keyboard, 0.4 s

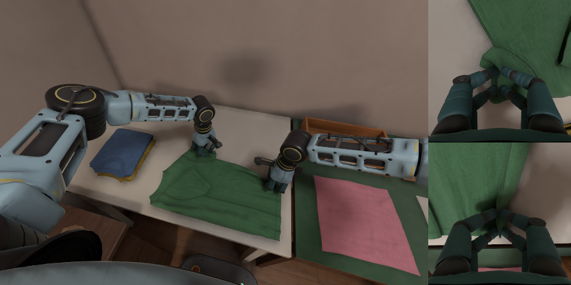R 214 582 274, 0 100 0, 27 0 96, 0, tips 19 -10 128, 19 6 126, -19 9 128, -19 -8 127. L -38 581 417, 0 100 0, -75 0 -66, 0, tips 18 9 128, 19 -7 127, -19 -9 128, -19 7 127. Base. Head 14 52. Camera 595, 0 78 62, 100 0 0

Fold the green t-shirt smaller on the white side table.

R> s2 thumb 0 1 -1 index 0 -1 0 middle 0 -1 -1 L> a1 f1 s1 ring 0 -1 -1
